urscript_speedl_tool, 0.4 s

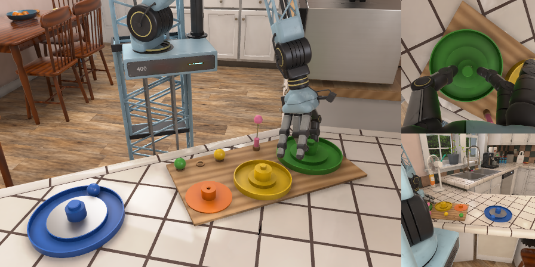R 325 572 891, 24 94 -24, -65 -3 -76, 41, tips 0 -35 175, 30 120 161, 0 30 177, -30 122 160. Camera 1455, -1 51 86, 100 2 0

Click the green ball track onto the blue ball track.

speedl(in_tool([0.011, 0.005, -0.036, -0.01, 0.00, 0.02]), a=5)
rq_move(212)
set_thumb([0.000, 0.019, -0.010])
set_index([0.000, -0.029, 0.020])
set_middle([0.000, -0.026, -0.017])
set_ring([0.000, -0.025, 0.018])
